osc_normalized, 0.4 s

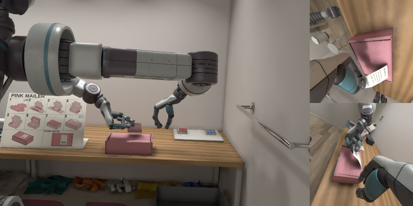R 604 -566 937, 0 0 -100, 41 91 0, 21, tips 22 37 153, 30 78 155, 6 79 154. L 570 -401 951, 15 -97 -18, 67 -4 74, 0, tips 22 -49 153, 25 -66 155, 9 -55 81. Base. Camera -952 -530 1329, 98 1 -17, 1 -100 3

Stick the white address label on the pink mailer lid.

[0.028, 0.329, -0.010, -0.073, 0.044, -0.051, 0.86, 0.003, 0.070, -0.020, 0.000, -0.037, -0.014, 0.000, -0.012, -0.008, -0.048, 0.000, -0.090, 0.002, 0.176, -0.005, 1.00, 0.000, 0.000, 0.000, 0.000, 0.000, 0.000, 0.000, 0.000, 0.000, 0.000, 0.000, 0.000]
